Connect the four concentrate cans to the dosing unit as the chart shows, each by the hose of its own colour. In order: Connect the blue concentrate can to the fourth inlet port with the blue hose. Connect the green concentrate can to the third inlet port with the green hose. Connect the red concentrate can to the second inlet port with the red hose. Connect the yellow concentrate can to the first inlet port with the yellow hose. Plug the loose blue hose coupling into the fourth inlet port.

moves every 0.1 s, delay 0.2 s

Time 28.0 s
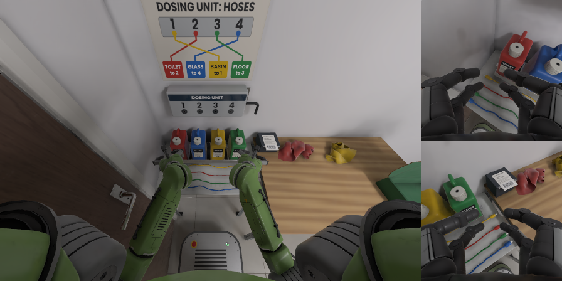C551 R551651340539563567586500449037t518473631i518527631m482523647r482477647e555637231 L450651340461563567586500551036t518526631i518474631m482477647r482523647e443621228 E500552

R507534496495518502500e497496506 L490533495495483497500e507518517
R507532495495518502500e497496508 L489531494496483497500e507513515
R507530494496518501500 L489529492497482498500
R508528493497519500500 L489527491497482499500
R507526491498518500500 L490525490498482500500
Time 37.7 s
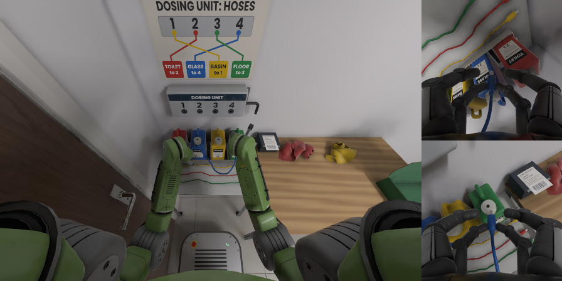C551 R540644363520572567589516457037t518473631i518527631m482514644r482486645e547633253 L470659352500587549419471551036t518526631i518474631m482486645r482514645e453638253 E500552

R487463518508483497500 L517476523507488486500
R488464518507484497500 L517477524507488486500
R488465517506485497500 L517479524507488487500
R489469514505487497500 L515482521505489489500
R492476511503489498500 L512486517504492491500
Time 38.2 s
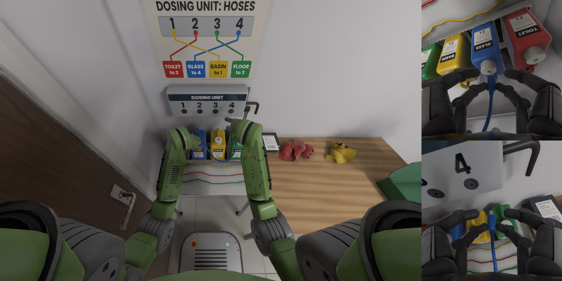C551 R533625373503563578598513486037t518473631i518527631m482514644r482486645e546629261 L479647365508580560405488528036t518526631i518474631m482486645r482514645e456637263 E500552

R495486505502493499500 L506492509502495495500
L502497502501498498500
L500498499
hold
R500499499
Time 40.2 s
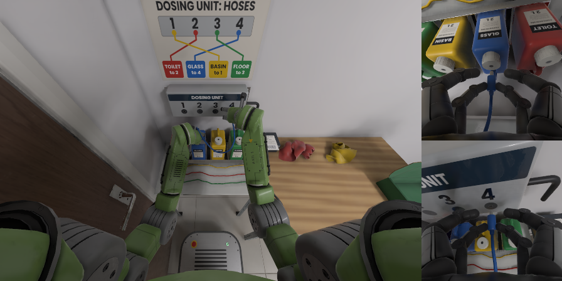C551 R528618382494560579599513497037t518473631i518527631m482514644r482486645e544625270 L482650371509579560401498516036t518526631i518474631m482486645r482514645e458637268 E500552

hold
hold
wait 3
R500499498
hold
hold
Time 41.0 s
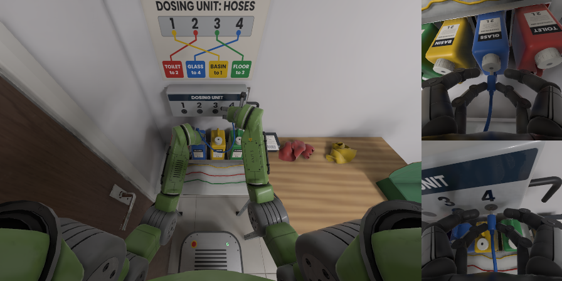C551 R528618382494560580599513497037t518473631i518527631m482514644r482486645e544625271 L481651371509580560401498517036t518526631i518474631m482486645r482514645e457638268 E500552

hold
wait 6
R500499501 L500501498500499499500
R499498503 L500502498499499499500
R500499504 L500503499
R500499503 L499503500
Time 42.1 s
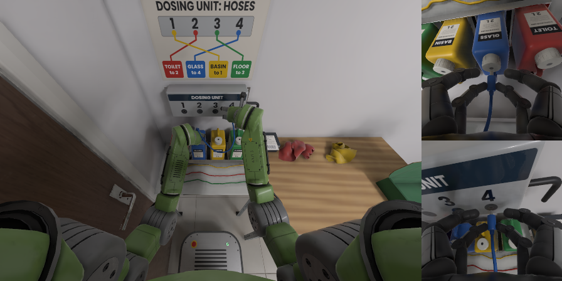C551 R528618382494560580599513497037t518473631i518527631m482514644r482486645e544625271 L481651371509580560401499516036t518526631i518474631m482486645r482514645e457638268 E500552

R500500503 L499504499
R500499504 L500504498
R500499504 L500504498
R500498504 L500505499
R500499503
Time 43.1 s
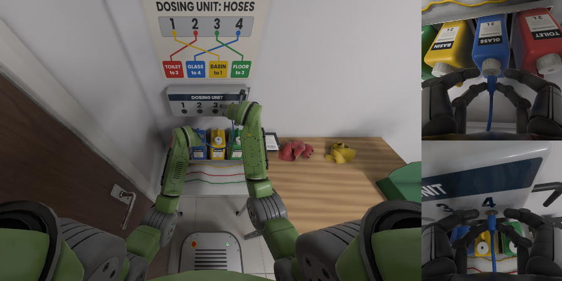C551 R528617387494561579599513497037t518473631i518527631m482514644r482486645e543624276 L481654371509580560401499516036t518526631i518474631m482486645r482514645e457639268 E500552

hold
R500499504 L500505500
R500499505 L500508500
R500500505
hold
R500500502 L500503500
R500500500 L500501500
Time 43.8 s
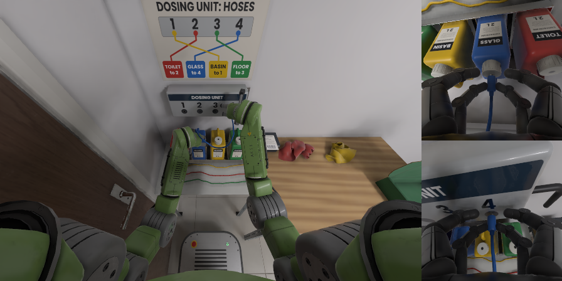C551 R528617388494561579599513497037t518473631i518527631m482514644r482486645e543624277 L481655371509579560401499516037t518527631i518474631m482486645r482514645e457639268 E500552

hold
L500501500
hold
hold
Lm500490499r500511499
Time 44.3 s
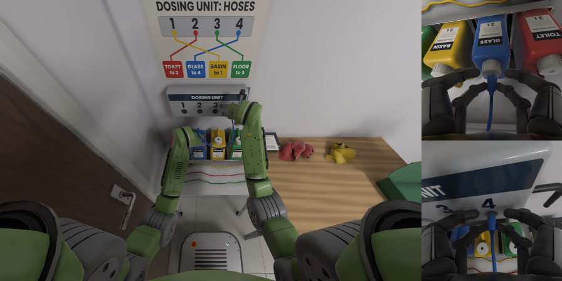C551 R528617387494561579599513497037t518473631i518527631m482514644r482486645e543624276 L481655371509580560401499516037t518527631i518474631m482486645r482514645e457639267 E500552

Lm500492498r500508498
Lm500492498r500508498
Lm500491500r500509500
Lm500496502r500504502
Lm500499503r500501503
Lm500502503r500498503
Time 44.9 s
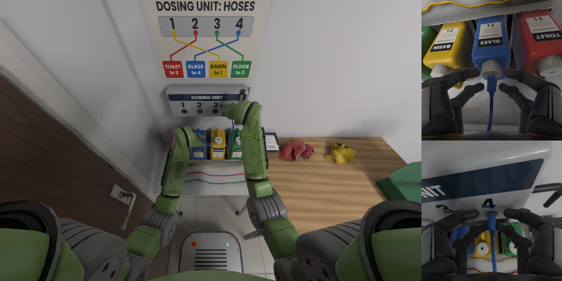C551 R528617387494561579599513497037t518473631i518527631m482514644r482486645e543624275 L481655371509580559401499516037t518527631i518474631m482477643r482523643e457639267 E500552

hold
hold
Lr500499500
hold
hold
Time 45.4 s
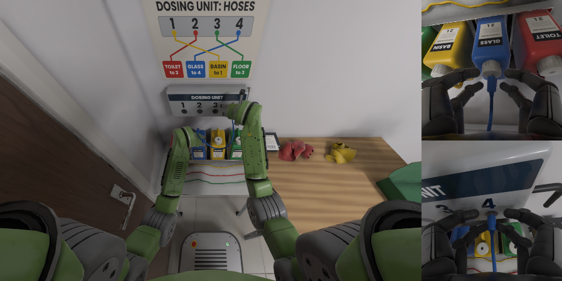C551 R528617387494561579599513497037t518473631i518527631m482514644r482486645e543624275 L481655371509580559401499516036t518526631i518474631m482477646r482524647e457639267 E500552

Rm500502499r500497499
Rm500509499r500491499
Rm500508498r500492498
Rm500509498r500490498
Rm500506501r500495501
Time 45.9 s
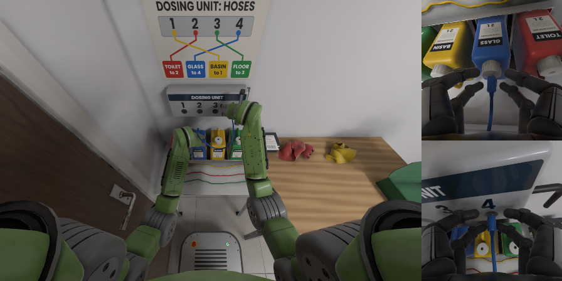C551 R528617387494560579599513497037t518473631i518527631m482518643r482481644e543624275 L481655371509580559401499516036t518526631i518474631m482477647r482523647e457639267 E500552

Rm500502503r500499503
Rm500499503r500502503
Rm500498502r500502502
hold
Rm500499501r500501501
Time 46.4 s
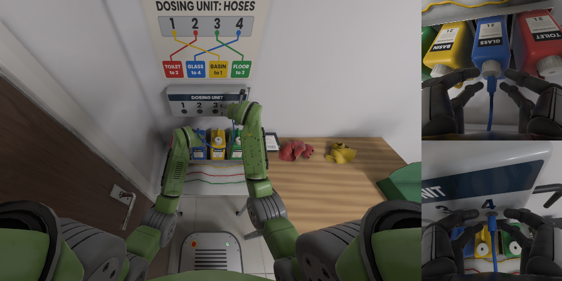C551 R528617387494560580599513497037t518473631i518527631m482524645r482476646e544624275 L481655371509580559401499516036t518526631i518474631m482477647r482523647e457639267 E500552

hold
hold
R499499495 L499495498
R499499491 L499491498501500499500
R500498489500499499500 L499489498501499499500
R500497489500498499500 L500489498
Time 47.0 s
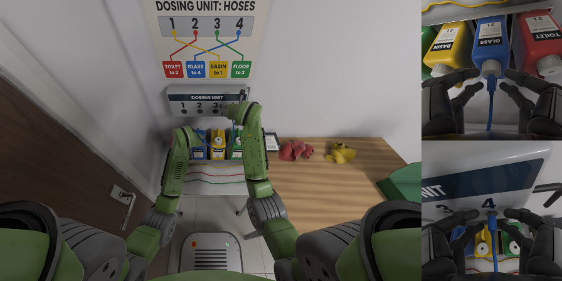C551 R528617386494560580599513497037t518473631i518527631m482523646r482477647e543624274 L481654370509580559401499516036t518526631i518474631m482477647r482523647e457639266 E500552

hold
R500500497
hold
hold
hold
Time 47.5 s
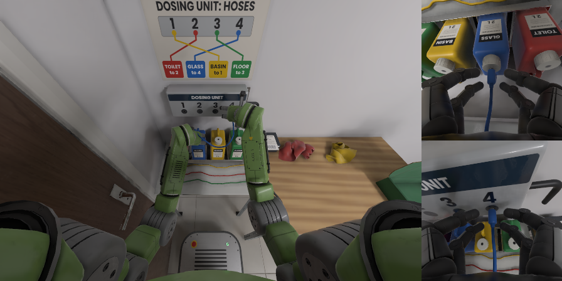C551 R528617383493560579599512499037t518473631i518527631m482523646r482477647e544625272 L481651370509580560401500515036t518526631i518474631m482477647r482523647e457638267 E500552

hold
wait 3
Lm500510501r500490501
hold
Lm500511500r500489500
Lm500509499r500491499
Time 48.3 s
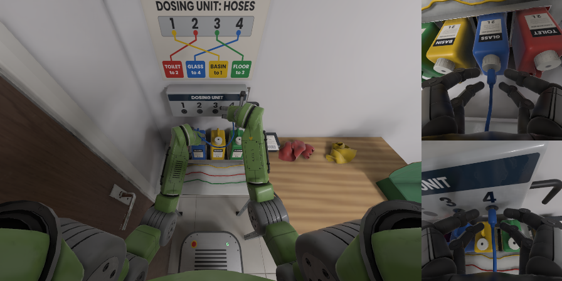C551 R528617383493561579599512499037t518473631i518527631m482523646r482477647e544625272 L481651370509580560401500515036t518526631i518474631m482481647r482520647e457638267 E500552

Lm500508499
Lm500513497r500490498
Lm500515496r500486496
Lm500516494r500484495
Lm500519492r500482493
Lr500481491
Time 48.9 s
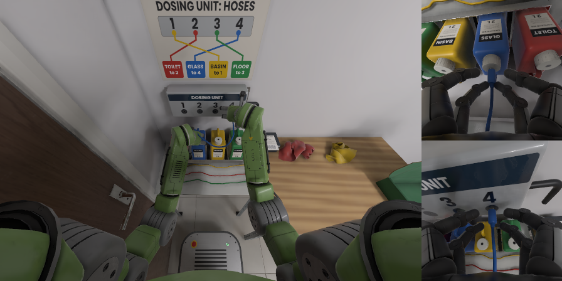C551 R528617383493560579599512499037t518473631i518527631m482523646r482477647e544625272 L481651370509579560401500515036t518526631i518474631m482488648r482512648e457638267 E500552

Lm500518491
hold
Rm500490500r500508500
Rm500490501r500510501
Rm500490501r500510501
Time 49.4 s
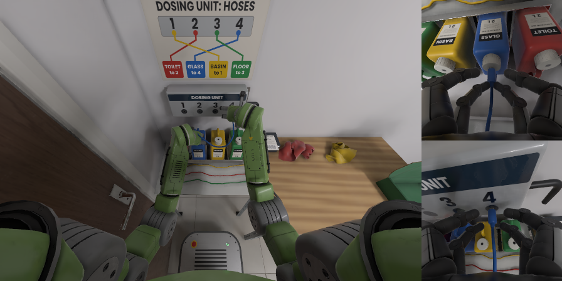C551 R528617383493560579599512499037t518473631i518527631m482522646r482477647e544625272 L481651370509579560401500515036t518526631i518474631m482490648r482510648e457638267 E500552

Rm500491500r500510500
Rm500494499r500507499
Rm500492498
Rm500489497r500507498
Rm500487495r500509496
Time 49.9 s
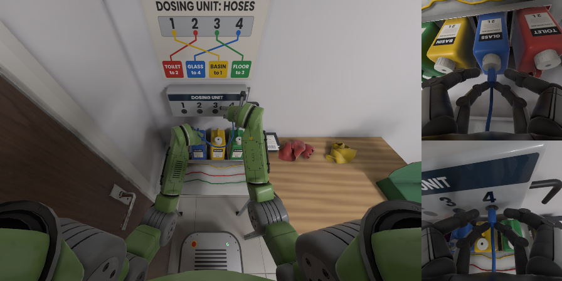C551 R528617383493561579599512499037t518473631i518527631m482512648r482489648e544625272 L481651370509579560401500515036t518526631i518474631m482490648r482510648e457638267 E500552

Rm500485494r500512495
Rm500485493r500515493
Rm500484492r500517492
Rr500519491
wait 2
R499500502 L499504501
R499501504 L500507503
R499502507m500498499r500503499 L500510503
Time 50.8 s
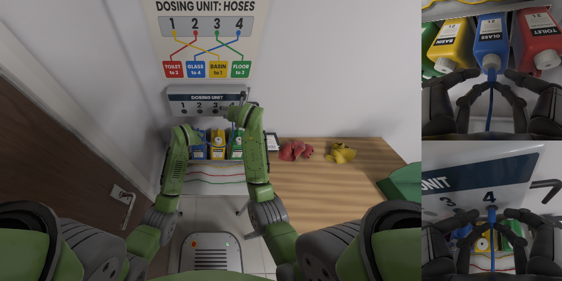C551 R528617383493561579599512499037t518473631i518527631m482510647r482489647e544625272 L481651370509579560401500515036t518526631i518474631m482490648r482510648e457638268 E500552

R500502509m500496498r500505498 L500513502m500502499r500497498
R500502511m500494498r500507498 L499518502m500503498r500495497
R500502512m500491498r500509498 L499523502m500505498r500493497
R500503514m500489498r500511497 L500525503m500507498r500490497
R500504515m500487497r500513497 L500523504m500510498r500488497
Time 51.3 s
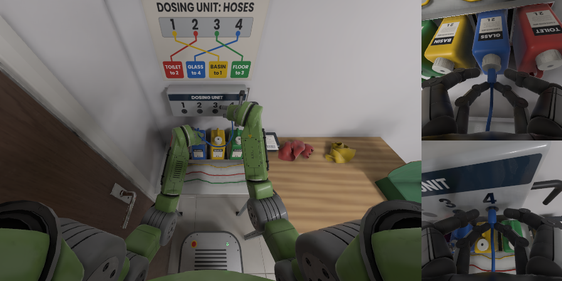C551 R527617386493561579599512499037t518473631i518527631m482511647r482490647e544624276 L481652373509578562401500515036t518526631i518474631m482490646r482511647e457639270 E500552

R500504514 Lm500511499r500488498
R500502512m500496499r500502499 L499523502
R500500513m500494497r500503498 L499523500
R500498512m500491496r500504497 L499522499
R500499506m500489495r500506496 L499514500494500500500
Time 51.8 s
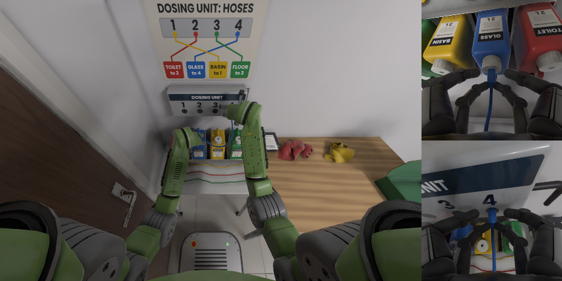C551 R527618388493561579599512499037t518473631i518527631m482511648r482490647e543624279 L481653375509576564401500515037t518527631i518474631m482489647r482511647e457639270 E500552

R500499501m500487495r500508497 L499506501
R499500500m500485495r500511497 L499505502
L499505501
Lm500505497r500497498
Lm500506496r500496496
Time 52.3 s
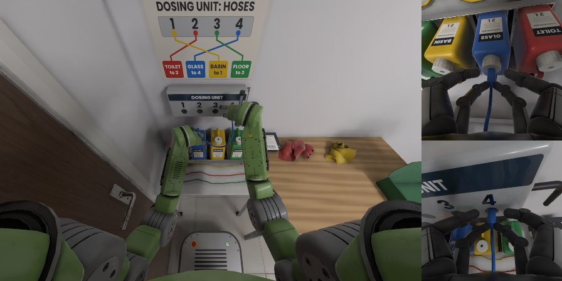C551 R528617385493561579599512499037t518473631i518527631m482510647r482489647e544624275 L481652372510578561401500515036t518526631i518474631m482489648r482510648e457639268 E500552

Lm500507496
R499499501 L499504501m500510494r500493495
R499500499 L499502500m500512495r500490496
R499500497 L499499500m500514495r500487497
R499500495 L499497499
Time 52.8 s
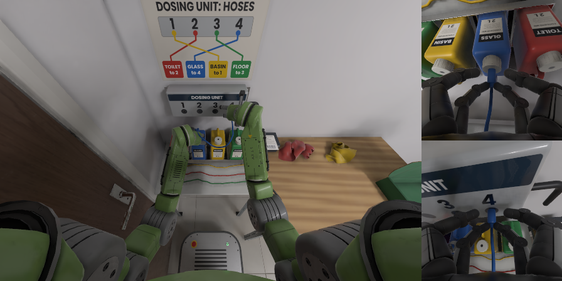C551 R527617385493561579599512499037t518473631i518527631m482510647r482489647e543624274 L481653372510579560401500515036t518526631i518474631m482490646r482511646e457638268 E500552

R499499495 L499497499
Rm500498499r500504499
R499499496m500497498r500507497
Rm500496497r500509496
Rm500494495r500512494 Lm500499500r500502500
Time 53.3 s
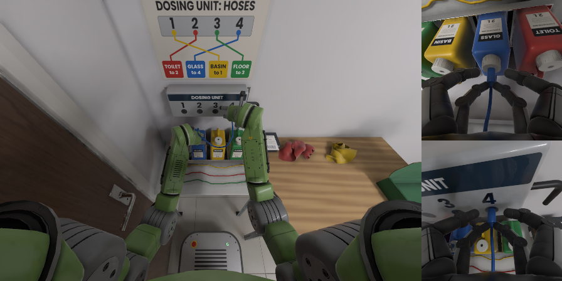C551 R528617383493560579599512499037t518473631i518527631m482510648r482489648e544625272 L481652371509580560401500515036t518526631i518474631m482489647r482509647e457638268 E500552

Rm500491495r500513494 Lm500490499r500510499
Rm500488494r500513493 Lm500491499r500509499
Lm500491498r500509499
Lm500492500r500508500
Lm500496500r500505500
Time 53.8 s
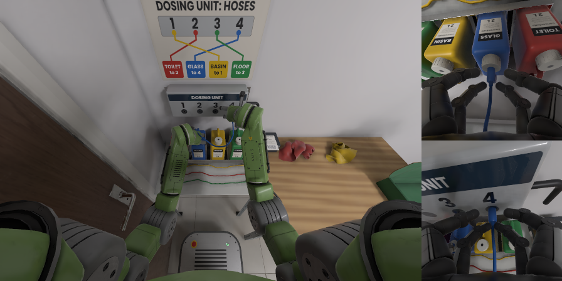C551 R527618383493560579599512499037t518473631i518527631m482511646r482492646e544625272 L481652371509580560401500515036t518526631i518474631m482482646r482517646e457638268 E500552

Lm500498501
hold
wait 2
Rm500511500r500489500
Rm500509498r500491498
hold
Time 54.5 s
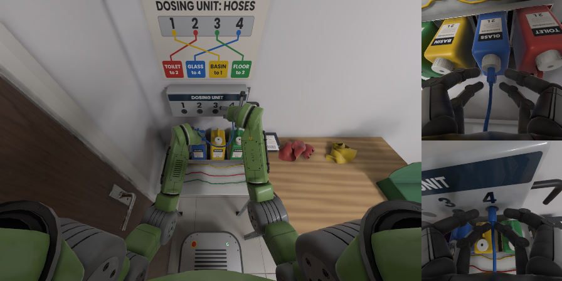C551 R527618383493560579599512499037t518473631i518527631m482511646r482491646e544625272 L481652371509580560401500515036t518526631i518474631m482477647r482523646e457638268 E500552

Rm500510500r500488500
Rm500505502r500492502
Rr500495502
hold
Rm500499500
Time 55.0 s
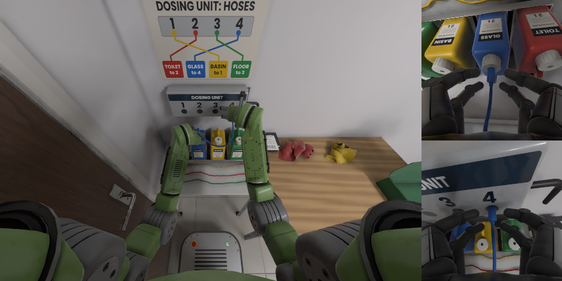C551 R527617383493560579599512499037t518473631i518527631m482524646r482477646e544625272 L481652371509580560401500515036t518526631i518474631m482477647r482523646e457638268 E500552

hold
hold
hold
hold
R501494493 L498493490501500500500
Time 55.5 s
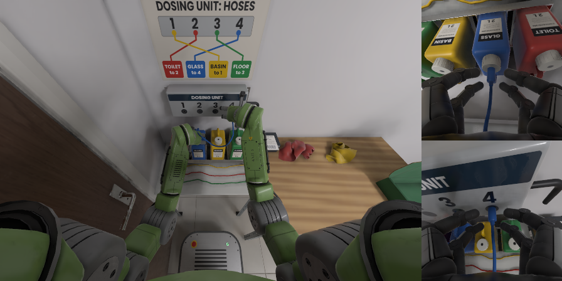C551 R527617383493560579599512499037t518473631i518527631m482523646r482477646e544625272 L481652371509580560401500515036t518526631i518474631m482477647r482523646e457638268 E500552

R501487486 L497485480503500500500
R501482480 L496474472505500499500
R501480478 L496465469508500499500
R502481477 L496459471510500499500
R502483479 L497457474511500498500
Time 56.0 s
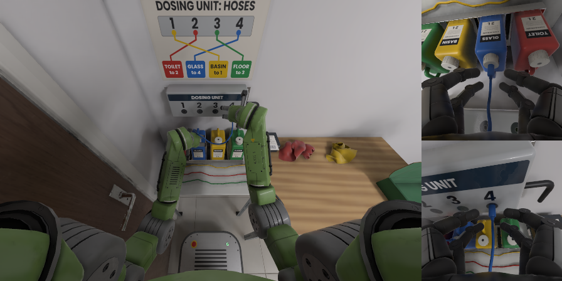C551 R528613378493560579599512499037t518473631i518527631m482523646r482477646e544624270 L480644363510576564401501515036t518526631i518474631m482477647r482523646e456638262 E500552

R501486482 L497458478511500498500e495497483
R501489485 L497463482510500499500e496496485
R501493490 L498476489506500499500
hold
R500499499
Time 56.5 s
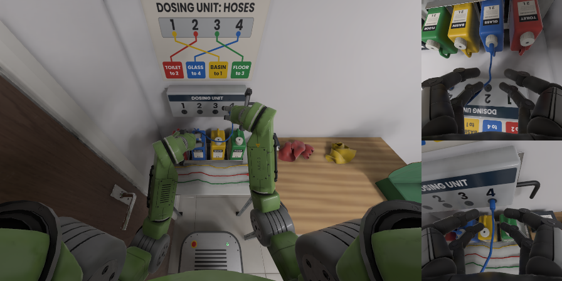C551 R529606369493560580599512499037t518473631i518527631m482523646r482477646e545623266 L478625353512563577401500515036t518526631i518474631m482477647r482523646e453639252 E500552

hold
hold
hold
R501499497500501500500 L498499499500500501500
R507502493501505501500 L488500503498502505500
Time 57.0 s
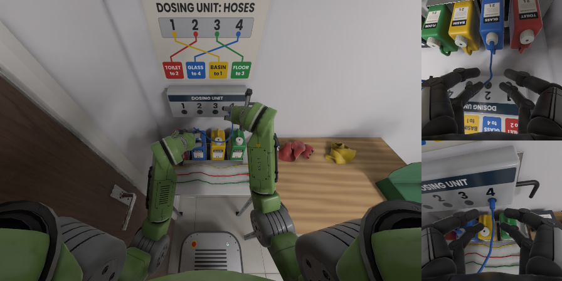C551 R529606368493561579599512499037t518473631i518527631m482523646r482477646e545622265 L478624352512563577401501515036t518526631i518474631m482477647r482523646e453638252 E500552

R514506489501509501500 L475503507496504509500
R520511486500513502500 L466506508494506513500
R522515483500516502500 L462510506493507516500
R523518482499517502500 L464514501493507516500
R523520482499517501500 L469518497492508516500
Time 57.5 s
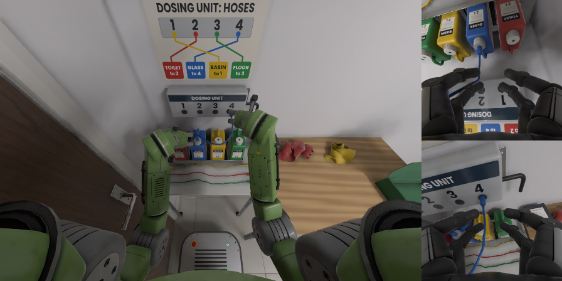C551 R535609364503560580598515485037t518473631i518527631m482523646r482477646e546625261 L468626355508569572403488522036t518526631i518474631m482477647r482523646e453637255 E500552

R521521483498517501500 L475522492492508516500
R519522484498517501500 L479525489492508516500
R517524485497516501500 L484528485492508516500
R516524486497515501500 L488529483491508516500
R514525486497514500500 L490530481491508516500
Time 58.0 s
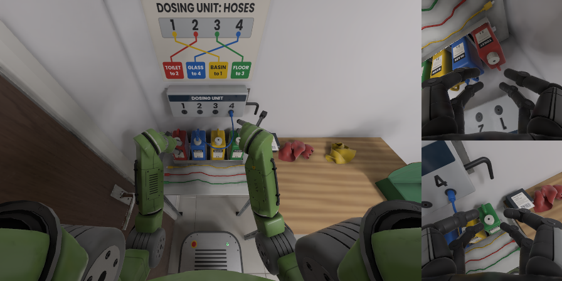C551 R547620356524562575589517457037t518473631i518527631m482523646r482477646e548629252 L453637353497579562414466539036t518526631i518474631m482477647r482523646e451635254 E500552

R513525486498513500500 L490530480491507516500
R511526486498513500500 L490529481490507516500
R510527485498513500500 L491527482490508515500
R510528485498513500500 L490526483490508515500
R509529484498513500500 L490526483489508515500
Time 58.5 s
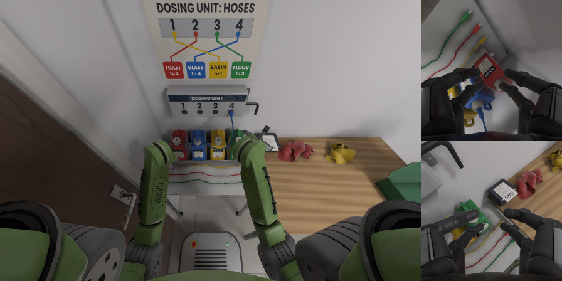C551 R554633349540565564576515437037t518473631i518527631m482523646r482477646e549631246 L447653343481585549433452557036t518526631i518474631m482477647r482523646e451636245 E500552

R508531483498512499500 L490525484489507514500
R508532482499512499500 L490524485489507514500
R508533481499512499500 L490523486489508514500
R508534480499512499500 L490522487488508514500
R507535480500512498500 L491522488487507514500
